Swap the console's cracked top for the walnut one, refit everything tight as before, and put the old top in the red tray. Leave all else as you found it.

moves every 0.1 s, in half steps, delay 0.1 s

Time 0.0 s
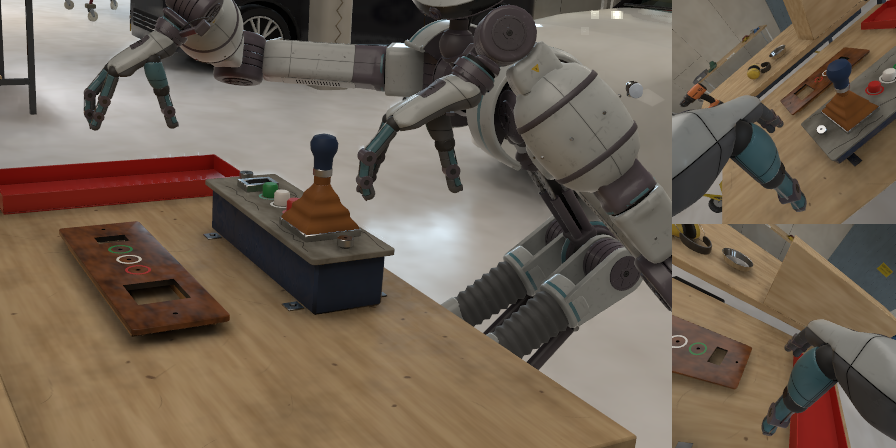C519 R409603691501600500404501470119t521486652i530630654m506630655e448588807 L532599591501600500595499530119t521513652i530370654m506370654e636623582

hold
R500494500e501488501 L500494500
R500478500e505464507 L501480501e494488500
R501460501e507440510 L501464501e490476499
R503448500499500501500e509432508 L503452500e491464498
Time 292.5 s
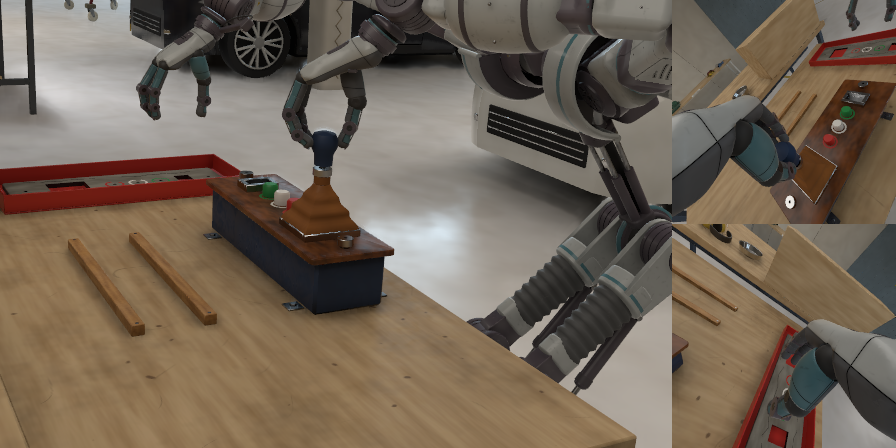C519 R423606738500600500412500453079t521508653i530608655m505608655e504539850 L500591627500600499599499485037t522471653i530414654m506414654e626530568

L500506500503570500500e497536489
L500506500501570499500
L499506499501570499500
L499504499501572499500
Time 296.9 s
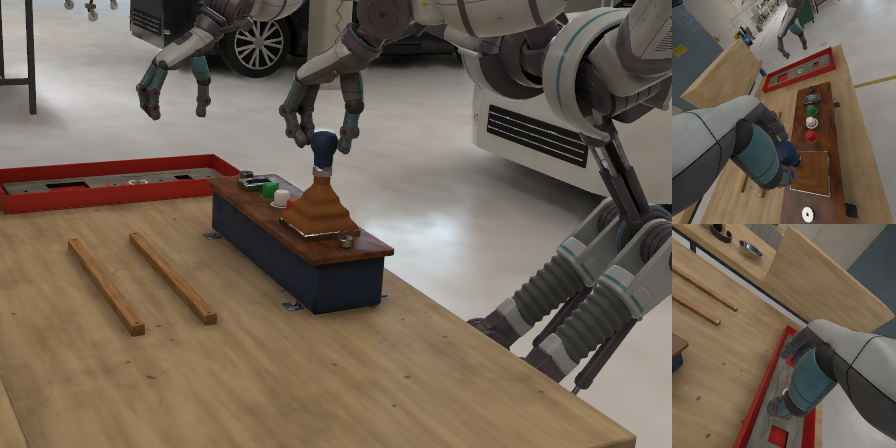C519 R423606738500600500412500453079t521508653i530608655m505608655e504539850 L499591626501600500586499449051t521478653i530406655m506406654e624509577

L500498500499444501500e496380589
L499498499499446501500e488390592
L500498500499450501500e481402594
L501498499499454501500e473410600
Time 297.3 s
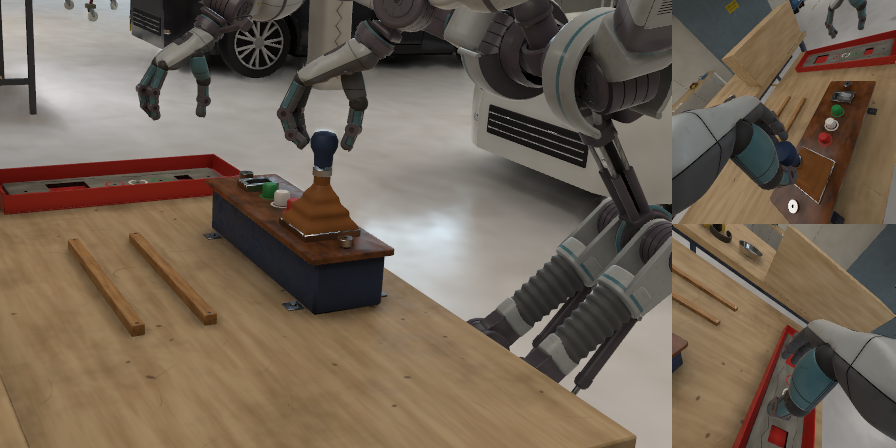C519 R423606738500600500412500453079t521508653i530608655m505608655e504539850 L499591626501600501600499493051t521478653i530406655m506406654e622481599

L501498501499456501500e474428587
L500500503499454501500e479462552
L500502500497448500500e482488519
L498500496499440501500e477502501
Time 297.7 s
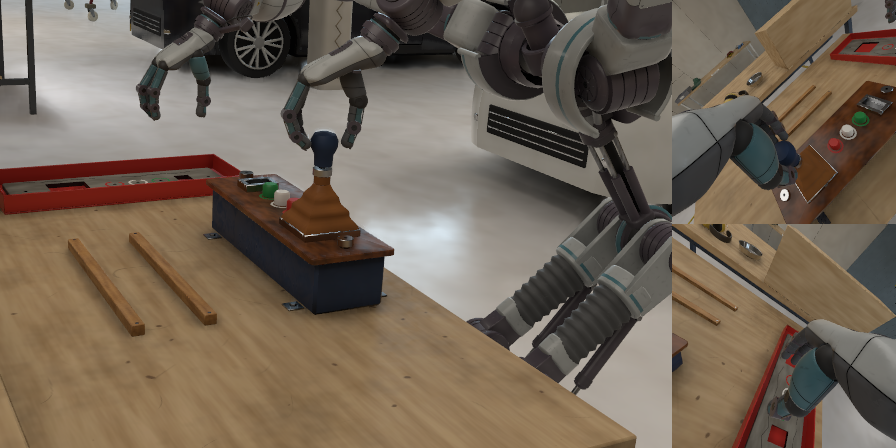C519 R423607738500600500412500453079t521508653i530608655m505608655e504539850 L500591627500600500597500523051t521478653i530406655m506406654e619472610

L497500497499436501500e470512488
L497500500500426500500e455526478
L497500503500410500500e434538472
L496502502500400500500e412550468
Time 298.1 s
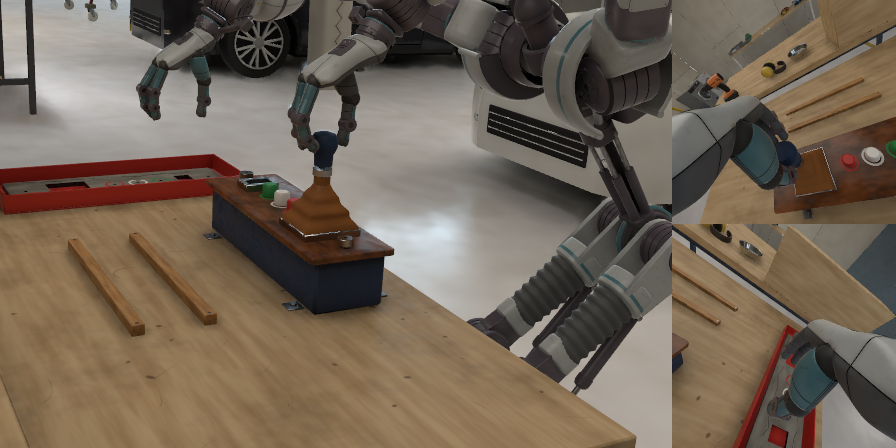C519 R423606738500600500412500453079t521508653i530608655m505608655e504539850 L499591626499600500565500576051t521478653i530406655m506406654e609477606

L497502500500398500500e400562467
L500504500500396497500e395576466
L500504500500394497500e395590463
L500504500500394497500e406576481
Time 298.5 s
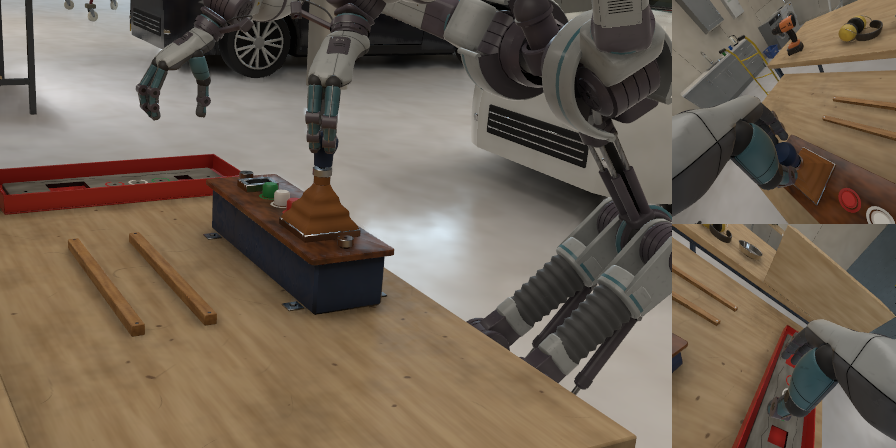C519 R423607738500600500412500453079t521508653i530608655m505608655e504539850 L499591626498600500492500600051t521478653i530406655m506406654e588493598

L501502499503396497500
L503500503503420497500e447512522
L502498504500460497500
hold
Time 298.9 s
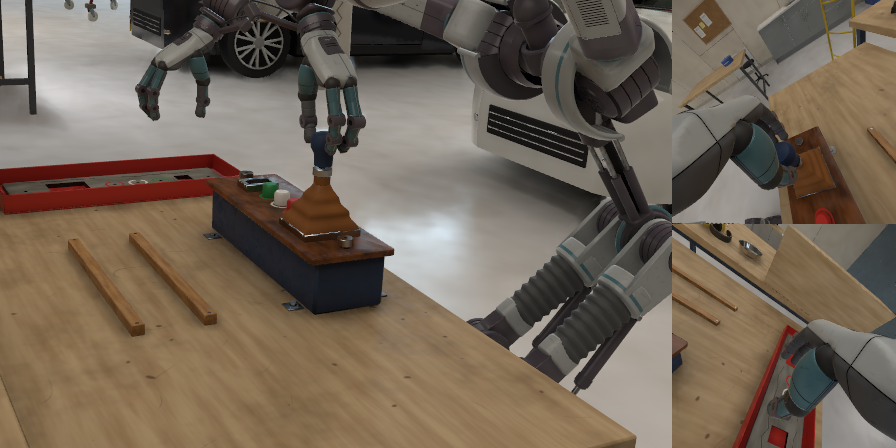C519 R423607738500600500412500453079t521508653i530608655m505608655e504539850 L499591626499600499441500581051t521478653i530406655m506406654e578497600

hold
hold
L500500500501504499500t500495500i500504500m500503501
L500500500501506499500t500494500i500505500m500504501
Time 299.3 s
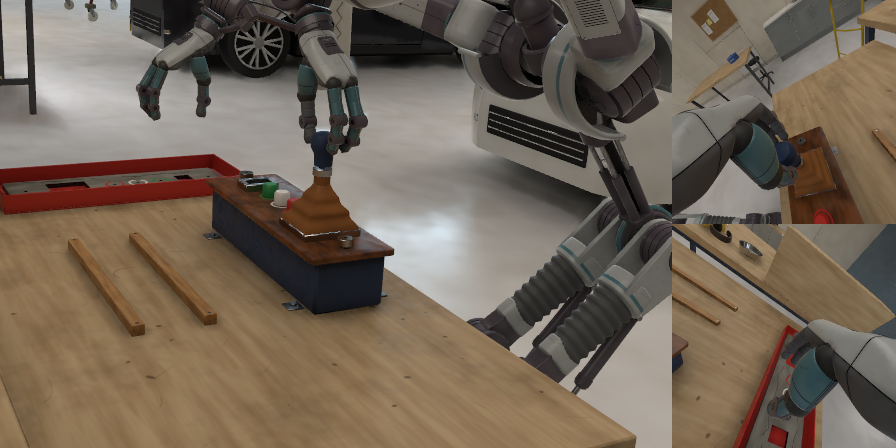C519 R423606738500600500412500453079t521508653i530608655m505608655e504539850 L499591626500600500441500580050t521477653i530407655m506407654e576498600

Li500505500m500505500
L500500500500502500500t500496500i500505500m500506500
Lt500501500i500505500m500506500
L500500500500502500500i500501500m500505500
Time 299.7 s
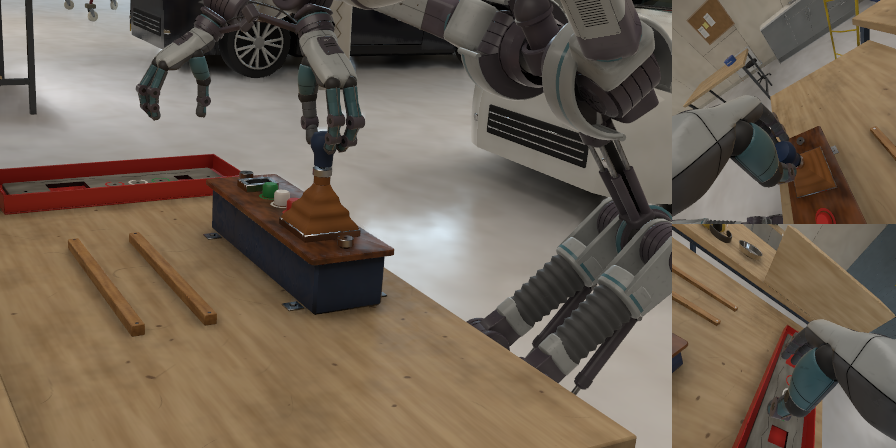C519 R423606738500600500412500453079t521508653i530608655m505608655e504539850 L499591626500600500442500582040t521473653i530413655m506413655e577498600

Lt500495499i500503499m500501499
L499500501500508500500t501484497i500509498m500503498
L500500503500544500500t502477495i500513497m501505498
L501500501500584500500t501482496i500511497e552506464
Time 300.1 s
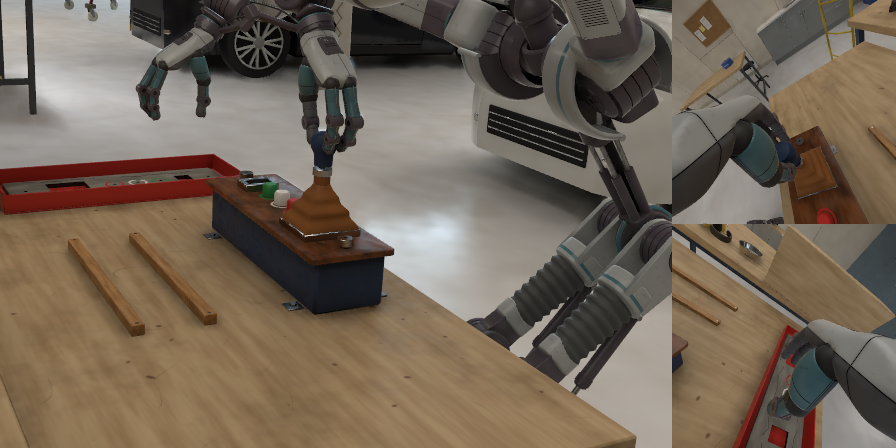C519 R423607738500600500412500453079t521508653i530608655m505608655e504539850 L499591626500600500455500589037t521471653i530414655m505414654e579497599

L501500501500602500500i499512497
L501500501500604500500t502481496i499513497m500507498
L501500501501606501500t502478494i499515496m500508497
L501500501501606501500t502477494e606558424
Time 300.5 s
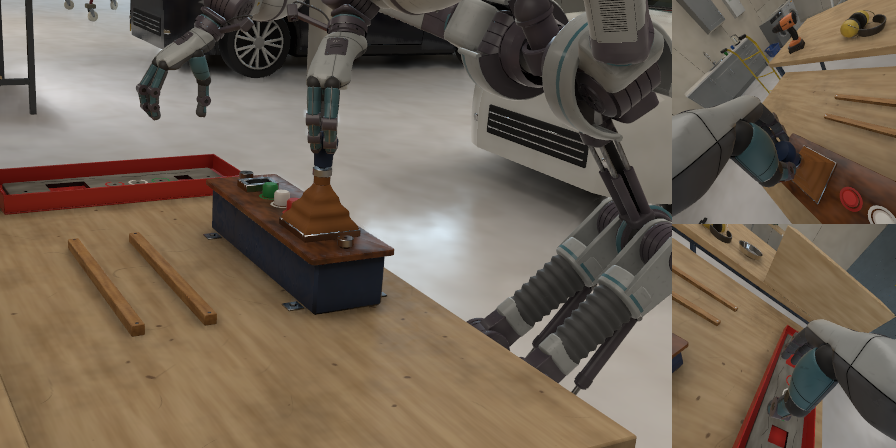C519 R423606738500600500412500453079t521508653i530608655m505608655e504539850 L499591626501600500531500595036t522471653i530414654m506414654e596502588

L503500500501602501500i500516496
L503500500501600501500
L501500499501594501500e593566450
L501500499501586501500
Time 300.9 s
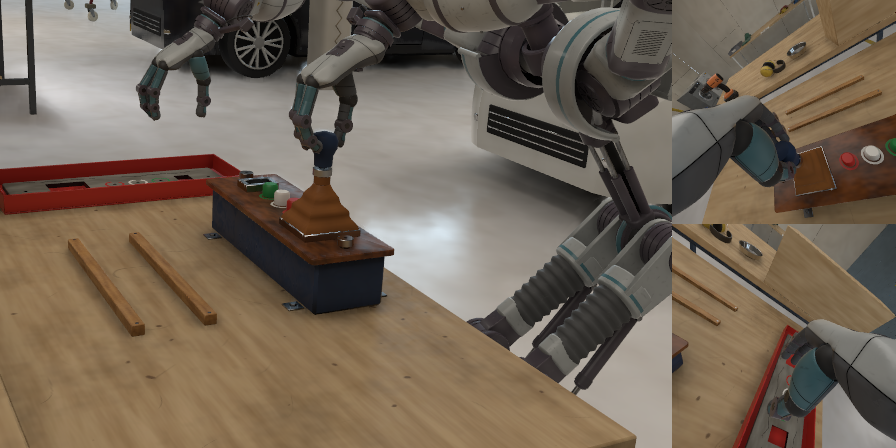C519 R423606738500600500412500453079t521508653i530608655m505608655e504539850 L499591626501600499583500555036t522470653i531414654m506414654e612513577

L500500500501578501500
L500500500503574500500
L500500500503572500500
L500500500503570500500e516548482
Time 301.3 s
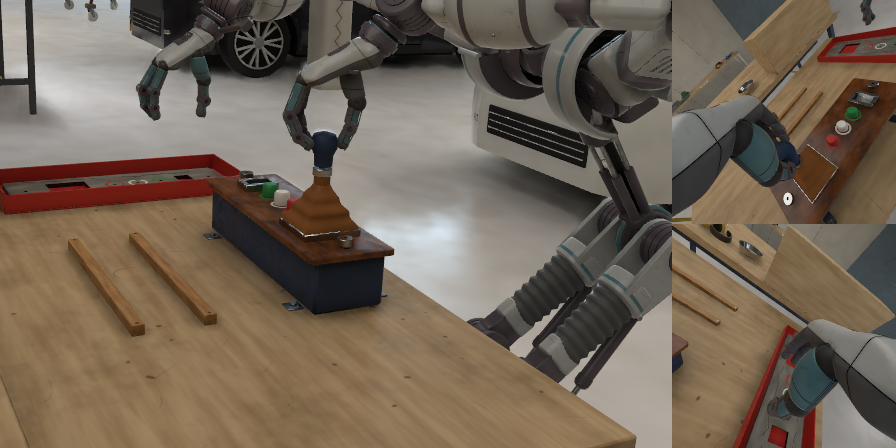C519 R423606738500600500412500453079t521508653i530608655m505608655e504539850 L500591626500600499600499493036t522471653i531414654m506414654e626526569

L500500500503568500500
L500500500503566500500
L500500500500568500500
L500500500499570499500
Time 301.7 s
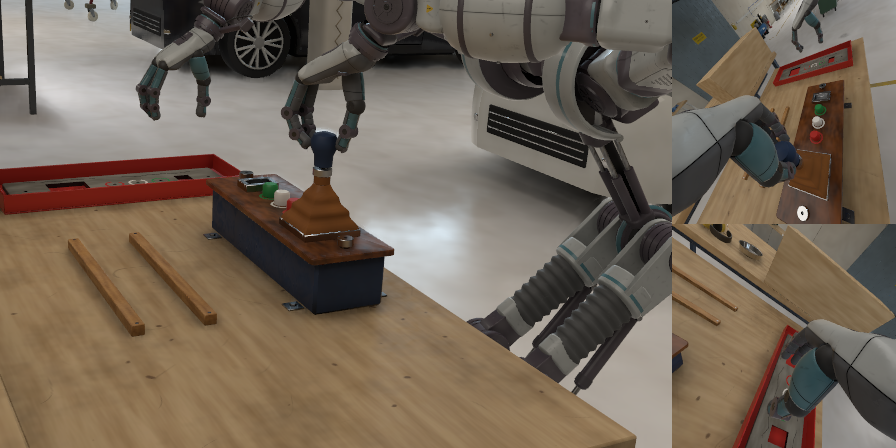C519 R423606738500600500412500453079t521508653i530608655m505608655e504539850 L500591626499600499583500445036t522470653i531414654m506414654e625533567

L500500500500572497500
L499500499501576499500
L500500500500586497500
L499500501499594499500e410500515
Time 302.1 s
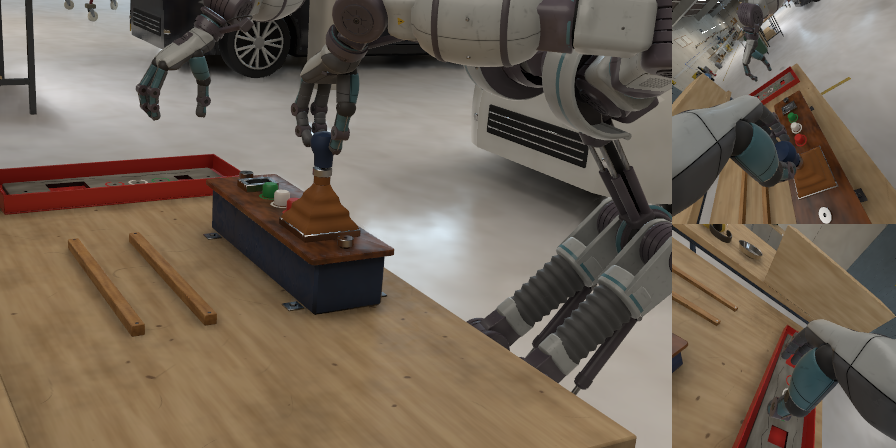C519 R423606738500600500412500453079t521508653i530608655m505608655e504539850 L500591626499600500547500412036t522470653i531414654m506414654e617535567

L497500500500600497500
L499500501498604496500
L499500501497604497500
L499500501497606497500
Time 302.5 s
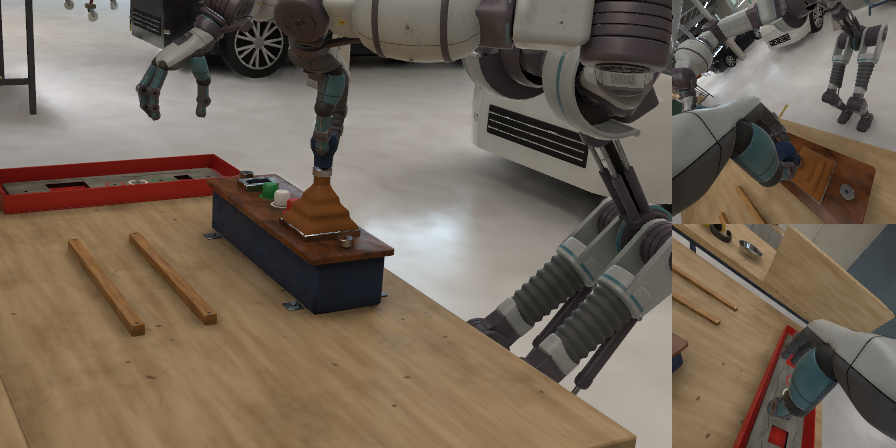C519 R423606738500600500412500453079t521508653i530608655m505608655e504539850 L500591625499600501473501404036t522471653i531414654m506414654e597534571

L499500501496606499500
L499500501494606497500
L499500501494606497500
L499500501494606497500e445470542
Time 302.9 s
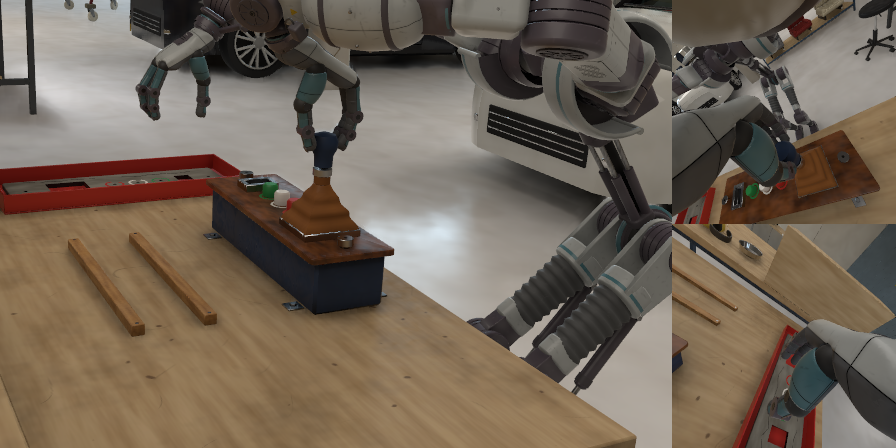C519 R423606738500600500412500453079t521508653i530608655m505608655e504539850 L500592625499600501413500452036t523471653i531414654m506415654e579532579

L497500503496606499500e462434550
L499498501496594499500e481422547
L499498501494556500500
L500498500494520500500t499477494
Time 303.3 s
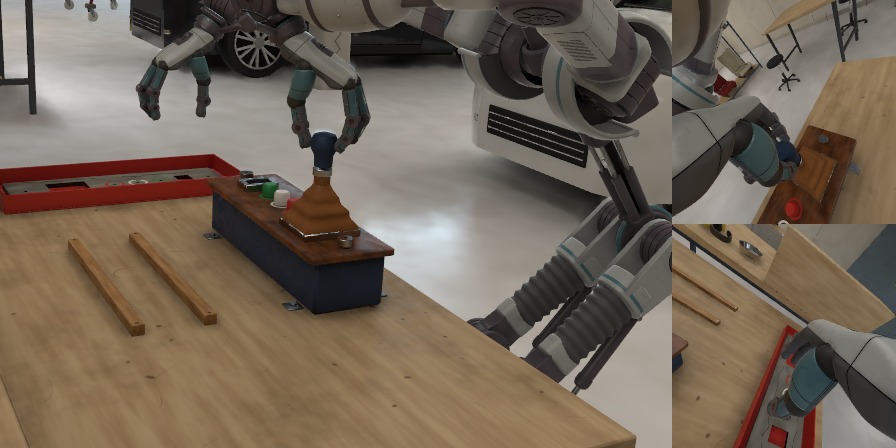C519 R423606738500600500412500453079t521508653i530608655m505608655e504539850 L499592626500600501403500522036t523471653i531414654m506415654e571520589

L500498500497504500500
hold
Lt500484497i499511498m500505499
L501498501499496501500t501495499i500503499m500502499
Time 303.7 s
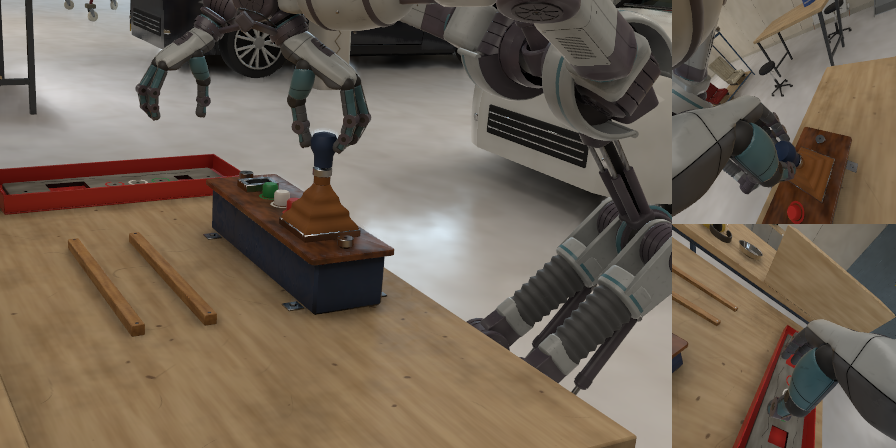C519 R423606738500600500412500453079t521508653i530608655m505608655e504539850 L499592625500600500403500524036t522471653i531414655m506414654e570520589

L501498501499494501500t501500500i500499500m500500499
Lt501501500m500499500
L500500500500498500500
L500500500500498500500t500501500i500499500m500499500
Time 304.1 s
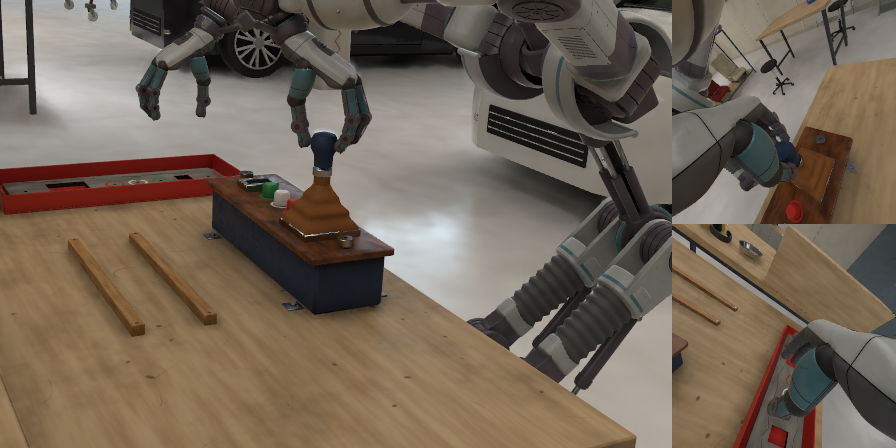C519 R423606738500600500412500453079t521508653i530608655m505608655e504539850 L499591626500600500402500522040t523473653i531412655m505413654e571519589

L500500500500488500500t500503500i500497500m500497500
L500500500500450500500t499506500i499493500m500494500
L501500499500414500500t499505500
L503500497501398501500i499497500m500496500
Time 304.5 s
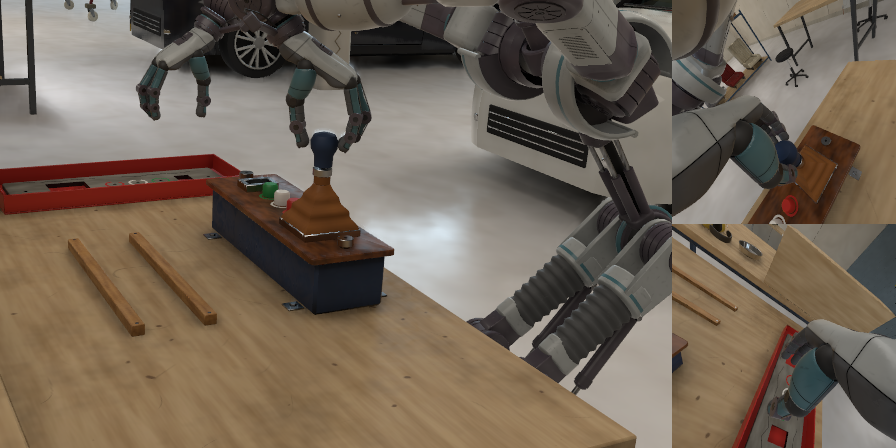C519 R423607738500600500412500453079t521508653i530608655m505608655e504539850 L499591626500600499401500487051t522478653i530406655m505407654e572520588

L503500497501394501500
L503500497501394501500
L501498499501394501500
L501498501504394501500
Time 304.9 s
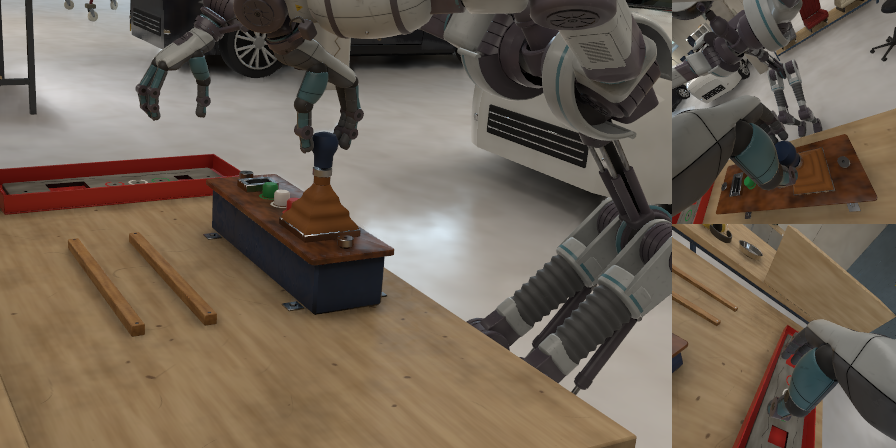C519 R423606738500600500412500453079t521508653i530608655m505608655e504539850 L500592626500600498432499427053t522479653i530406655m505406654e580521583

L501498501503394503500
L501500499503394503500e606500465
L501498499503394503500
L503498500502398504500
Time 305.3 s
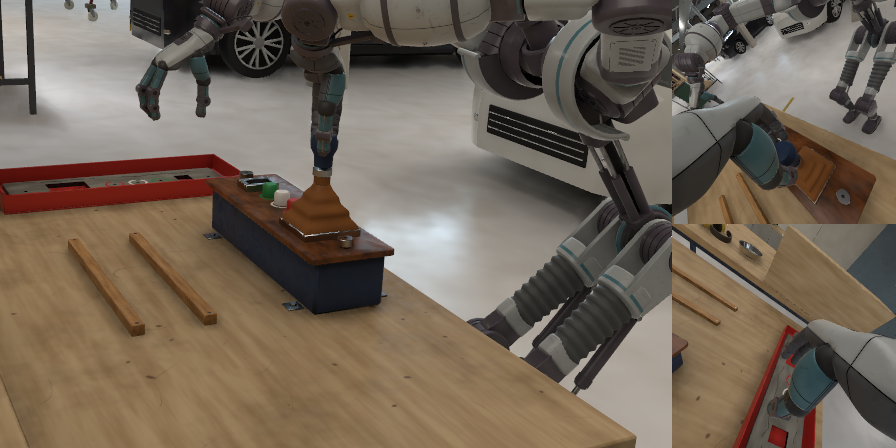C519 R423606738500600500412500453079t521508653i530608655m505608655e504539850 L500592626501600499505499400053t522479653i530406655m505406654e600521575

L501498501502404504500
L501498501502410504500
L500498503502416504500e566444520
L499500501502422504500
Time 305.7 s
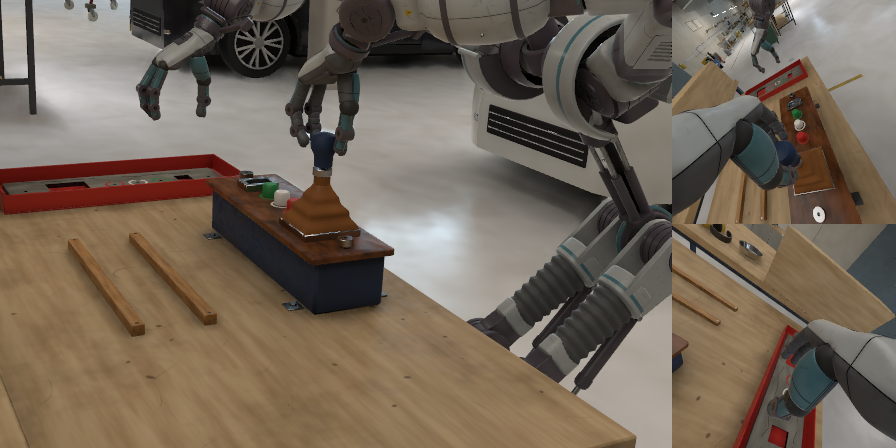C519 R423606738500600500412500453079t521508653i530608655m505608655e504539850 L500592626501600500574499433053t522479653i530406655m505406654e622513575

L499498501500432503500
L501498501499442501500
L500498500497444503500e496380589
L500498500497446503500e487386597
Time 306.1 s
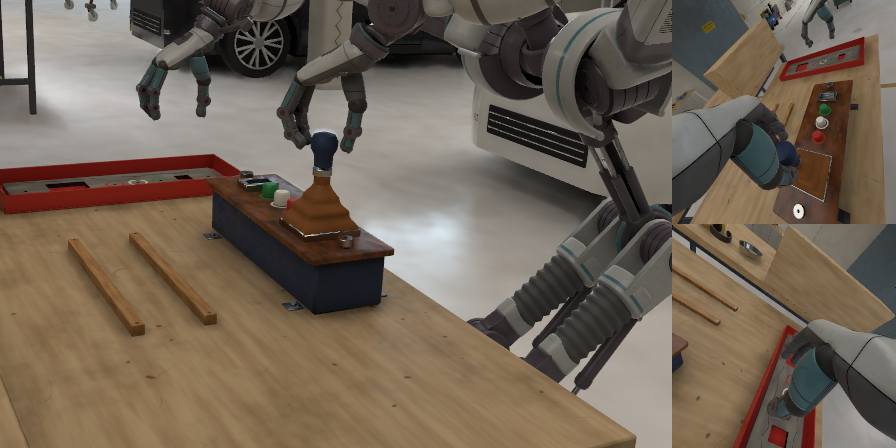C519 R423606738500600500412500453079t521508653i530608655m505608655e504539850 L499592626501600500597499475053t522479653i530406655m505406654e624491589

L501498501499452501500e476398600
L501500499499454501500e470408603
L500500500499454501500e472434583
L501500501500452500500e479468543
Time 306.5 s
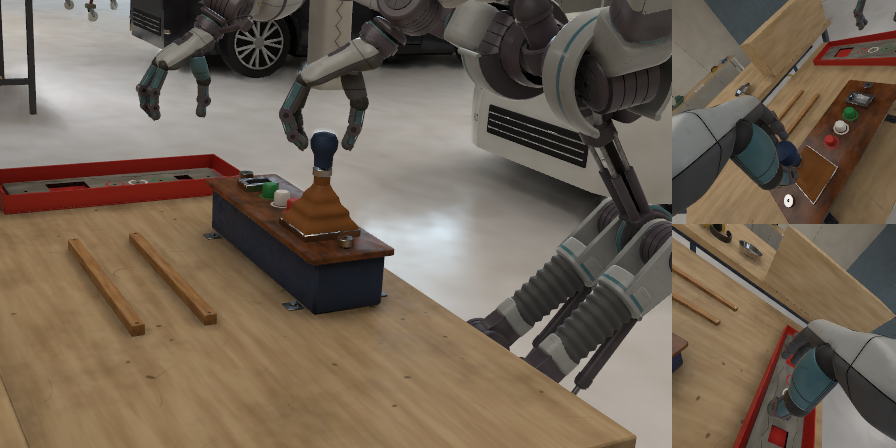C519 R423607738500600500412500453079t521508653i530608655m505608655e504539850 L500592626500600500599500511053t522479653i530406655m505406654e619473609

L499500499500446500500e482492513
L497502497500438500500e476508494
L497502500499434501500e468520481
L497500500497422500500e451530474
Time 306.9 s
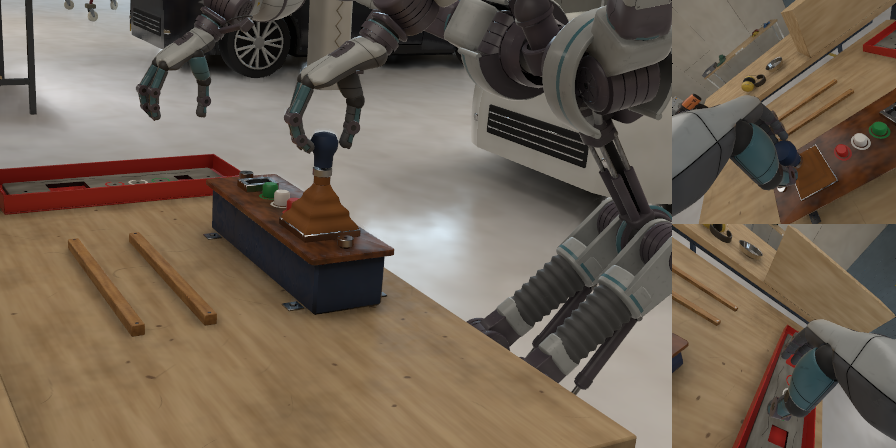C519 R423606738500600500412500453079t521508653i530608655m505608655e504539850 L499591626500600500585500553053t522479653i530406655m505406654e614474608

L499500501499408499500e428542469
L497500500500400500500e411552470
L497502500500396500500e398564469
L499504501501396499500e395580466
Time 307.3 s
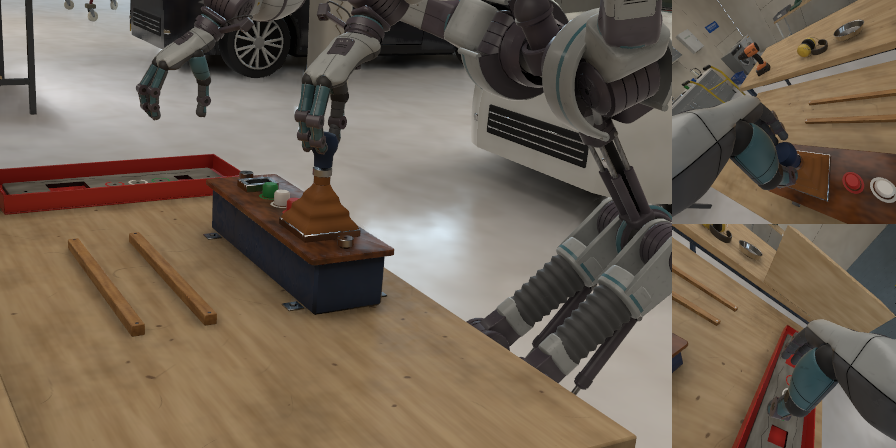C519 R423606738500600500412500453079t521508653i530608655m505608655e504539850 L499591626498600500528500596053t522479653i530406655m505406654e597485601

L500504500501396496500e398584472
L501504499501394496500e409552501
L501502501500396497500
L502500504500426497500e452504526
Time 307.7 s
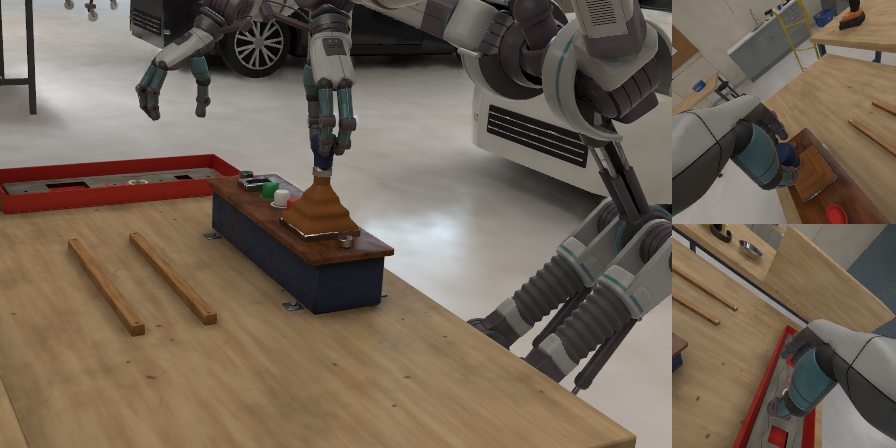C519 R423606738500600500412500453079t521508653i530608655m505608655e504539850 L499591625499600499451500587053t522479653i530406655m505406654e579495600

hold
L503500500503494497500
hold
Lt500498500i500501500
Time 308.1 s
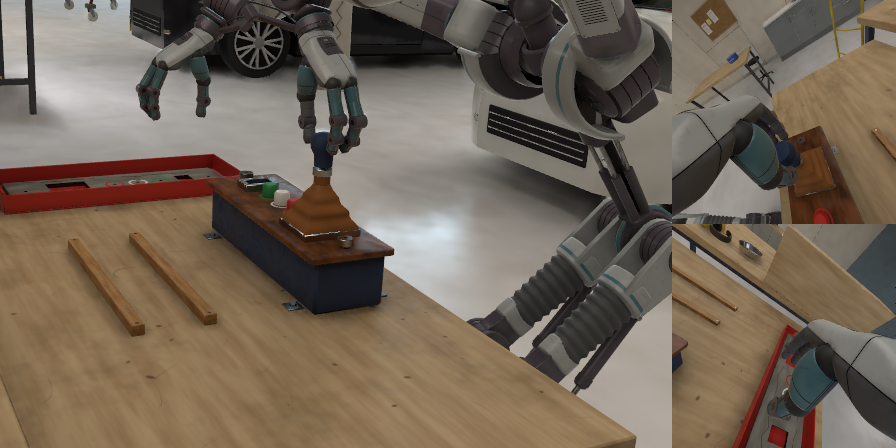C519 R423606738500600500412500453079t521508653i530608655m505608655e504539850 L499591626500600500440500580053t522479653i530406655m505406654e576496602

L499502501500502500500t500495500i500505500m500504500
L499502501500504500500t500494500i500505500
L500500500500506500500i500505500m500504500
Lt500496500i500505500m500504500
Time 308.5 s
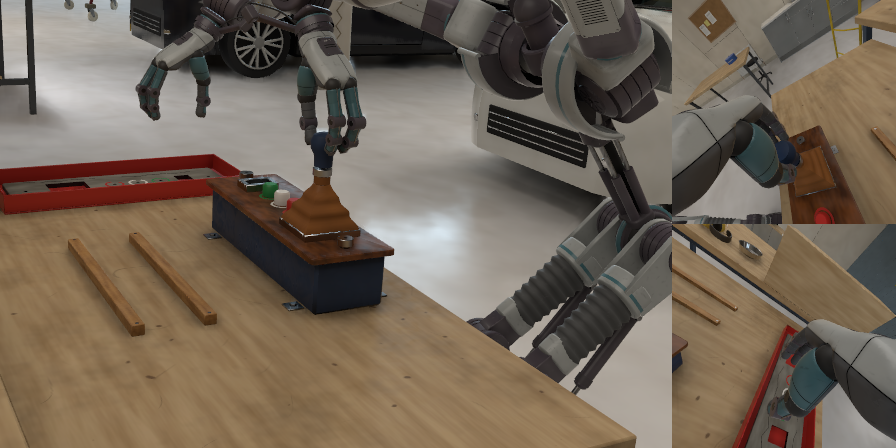C519 R423607738500600500412500453079t521508653i530608655m505608655e504539850 L499591626500600500442500581043t522473653i530411655m505410654e577496601

Lt500497500i500501500m500504500
Lt499501500m500504501
L500500500500502500500m500504501
L500500500500504500500m500501500
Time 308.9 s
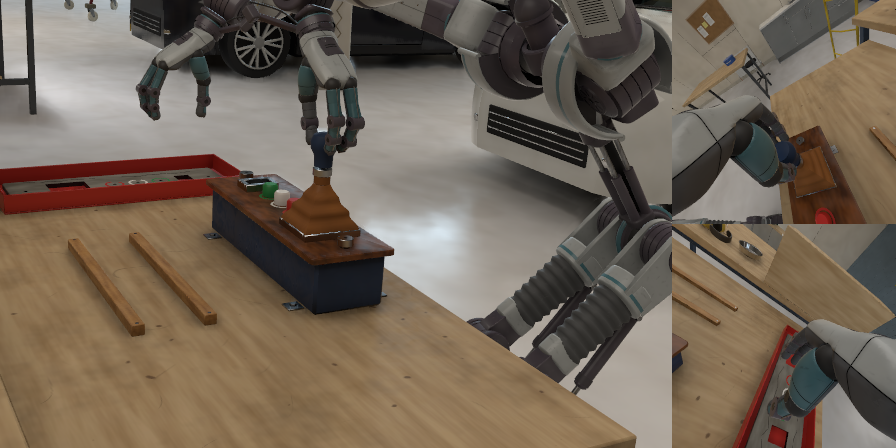C519 R423606738500600500412500453079t521508653i530608655m505608655e504539850 L499591626500600500443500582041t521474653i530411655m505414655e577496601

L500500500500532500500t500492499i500506499m501502499
L500500500500574500500t501485497i500510498m501504498e543504471
L501500501500598500500t501488498i500508499m500503499
L501498501500604500500t501487497i500508498m500504498
